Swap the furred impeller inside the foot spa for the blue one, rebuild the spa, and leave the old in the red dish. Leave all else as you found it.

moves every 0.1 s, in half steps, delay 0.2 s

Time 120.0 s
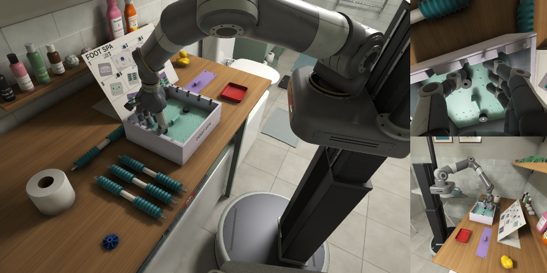C544 R461664432497600504435495576048t500461677i530517678m500532678r470530678e512534369

R532504501498500499500
R532506501497500498500t500510496
R520504503498500496500t500507496e500500500
Rt500502497e498506496
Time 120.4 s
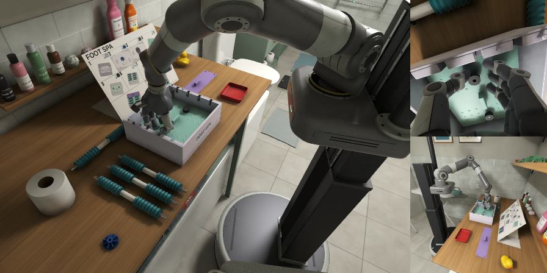C544 R467665430497600503435495576038t500471676i530517678m500532678r470530678e514531368

R500500500t500496499
Rt500490501
Rt500488503
Rt500494503
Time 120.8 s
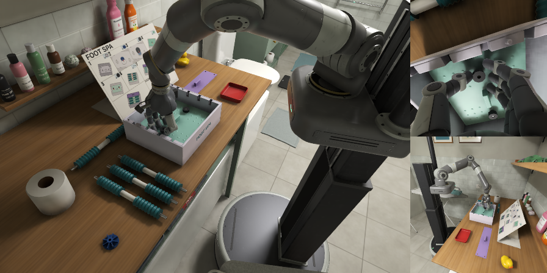C544 R469665430498600502435497576034t500475673i530517678m500532678r470530678e513531368

R501498508t500500502
R504494522502500504500
R504494532504500505500t500503500
R503498530t500502500
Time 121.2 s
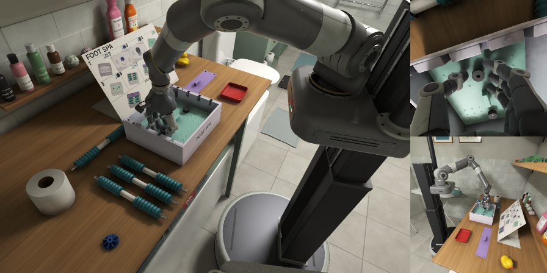C544 R469665431499600502435497576043t500466676i530517678m500532678r470530678e513531369

R498500526t500504499
R491500526t500506499
R485500524t500508498
R480500517t500508498
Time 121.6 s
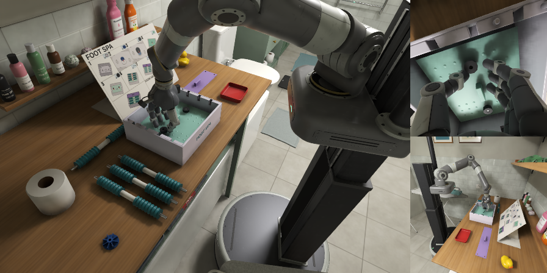C544 R470664438496600504435495575042t500467676i530517678m500532678r470530678e512530372

R476500510
R475500504t500498500
R475500497t500495501e495520494
R479500492e497516490
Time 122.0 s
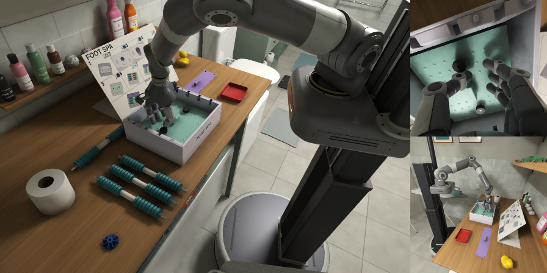C544 R466664442496600504435495575034t500475675i530517678m500532678r470530678e510532375

R481500486t500495501
R483500480t500492502
R486500478t500489503
R493502475t500487503
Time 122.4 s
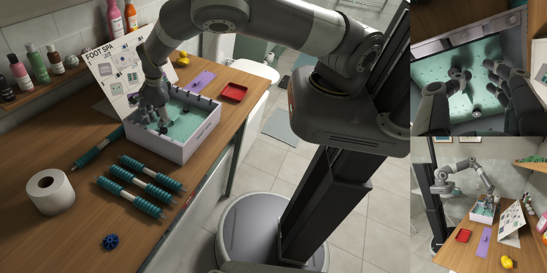C544 R460664440496600504435495576036t500473675i530517678m500532678r470530678e509535374

R501502471t500486503
R511502471
R519502477t500490502
R523502485t500499500
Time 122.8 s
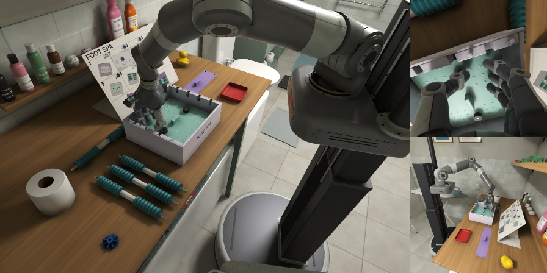C544 R458664435496600504435494576041t500468677i530517678m500532678r470530678e510535371

R524500490t500510497
R525500496t500511497
R528502498500500497500t500509498
R531504498498500496500t500508498
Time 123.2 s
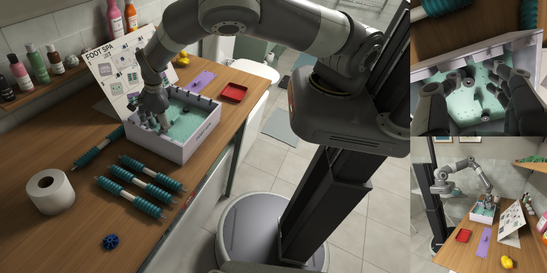C544 R463664431496600504435494576046t500463677i530517678m500532678r470530678e513532368

R526504499495500496500t500509498
R513502499t500505499e499502502
Rt500500501e501506496
Rt500496501
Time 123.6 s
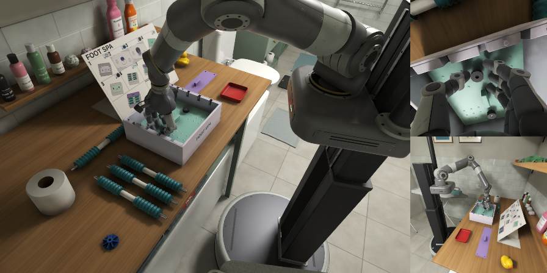C544 R469665431498600502435497576038t500471675i530517678m500532678r470530678e513530369

R500500500
Rt500503500m500496501
Rm500490497
Rt500505500m500490497
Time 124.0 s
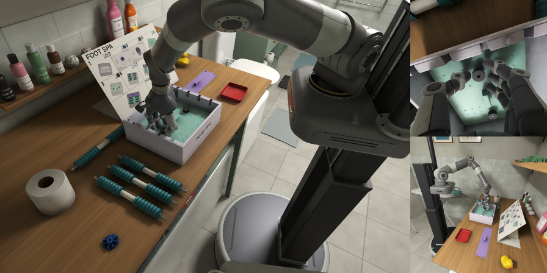C544 R469665431498600502435498576038t500471676i530517678m500532678r470530678e513531368

Rm500490497
Rm500490497
Rt500502501m500490497
Rt500503501
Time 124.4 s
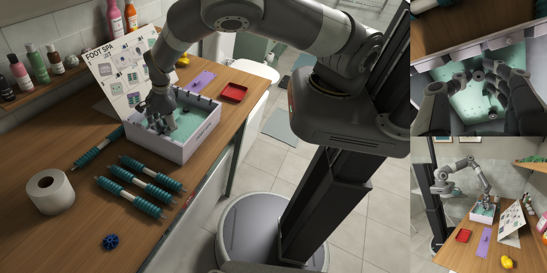C544 R469665431498600502435498576025t500474676i530517678m500523676r470530678e513531368

Rt500505500m500492497
Rt500507499
Rt500509497
Rt500510496
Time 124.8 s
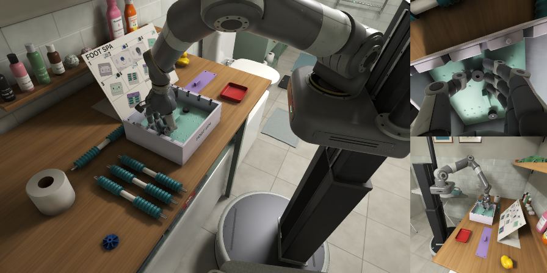C544 R469665431498600502435498576024t500473677i530517678m500520675r470530678e513531368

hold
hold
R500498500
R499494502
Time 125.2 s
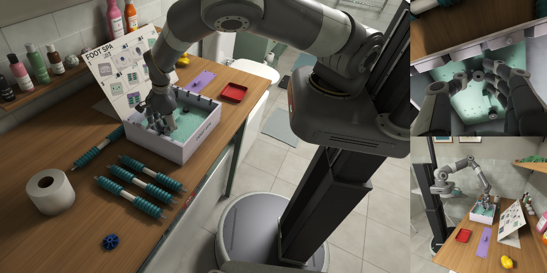C544 R469665430498600502435498576023t500476676i530517678m500522675r470530678e513531368

hold
R500496500t500499500
Rt500498500
R500494500t500498500
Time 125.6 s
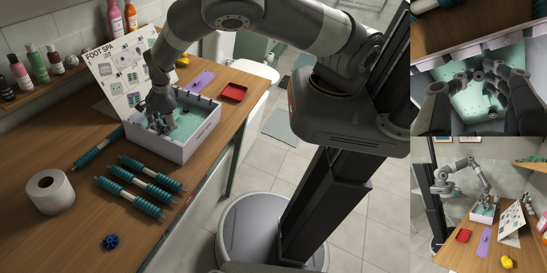C544 R469665431498600502435498576023t500476676i530517678m500522675r470530678e514531368

R500480500
R500462500t500504499
R500436500t500507498
R502416501
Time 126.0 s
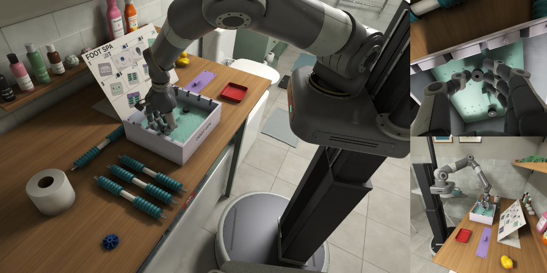C544 R469661431498600502435498576024t500471676i530517678m500519674r470530678e515527368

R503422510
R505438524501496498500e516468509
R511454560498492499500e500476534
R517466596498490499500
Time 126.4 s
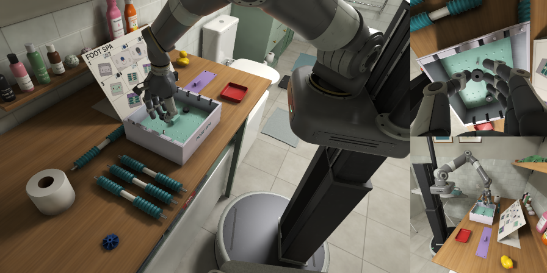C544 R470646431498600502435497576024t500472676i530517678m500519674r470530678e520519368

R523478621498486499500
R526488628498484499500
R527498629498486499500e471504598
R527506629498486499500e472516596
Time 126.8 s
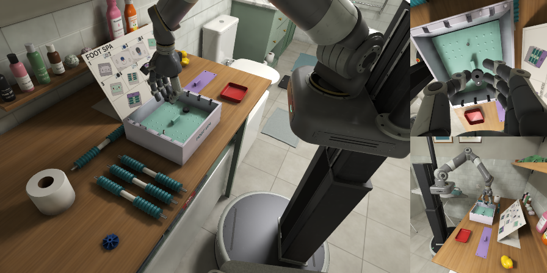C544 R474638454498600501427498569023t500473676i530517678m500519674r470530678e517513387

R527514629500486500500
R526520628500486500500
R524528626500486500500
R525540622500486500500e487546602
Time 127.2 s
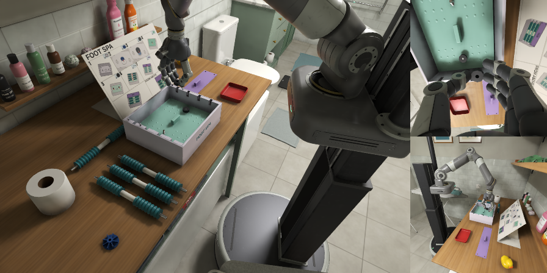C544 R480640483499600500420500560023t500473676i530517678m500519674r470530678e512518410

R524554614500486500500e488558595
R521570597502488501500
R513584564502492501500
R505588534
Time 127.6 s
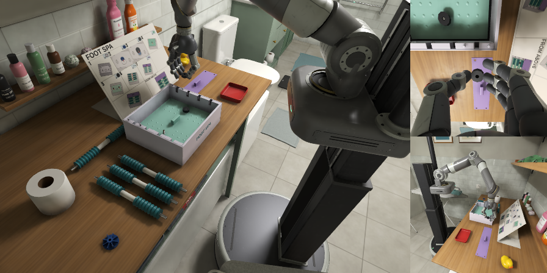C544 R485648506500600498415501552023t500473676i530517678m500519674r470530678e510527428

R502578511
R500562500
R498534496e493524500
R500510497
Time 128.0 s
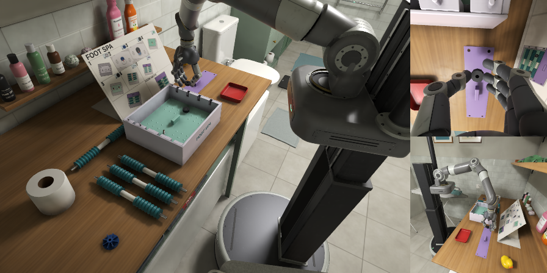C544 R487667516501600498413502549023t500473676i530517678m500519674r470530678e509540440

hold
hold
R497510500497500500500
R494520501494500498500
